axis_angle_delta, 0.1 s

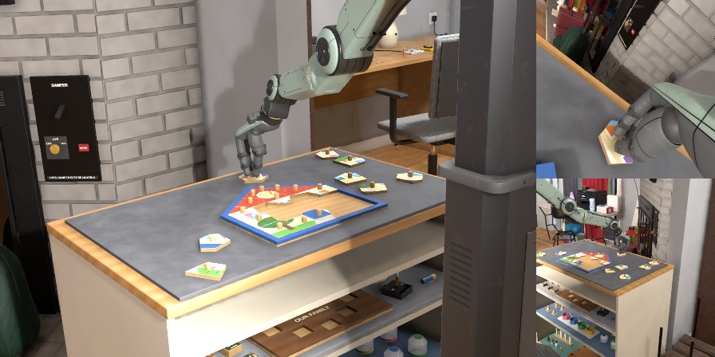R 812 -57 38, 0 0 -100, 99 12 0, 2, tips 19 44 149, 31 65 151, 8 66 151, -13 48 80. Base. Camera -801 851 615, 82 -48 -31, -52 -85 -5

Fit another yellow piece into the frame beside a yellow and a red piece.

position: 0.0 0.0 -0.1; gripper: 0.0; thumb: 0.1 0.4 -0.1; index: -0.1 -0.1 -0.1; middle: 0.0 -0.1 -0.1; ring: 0.0 0.0 -0.2
base: 0.0 0.0 0.0
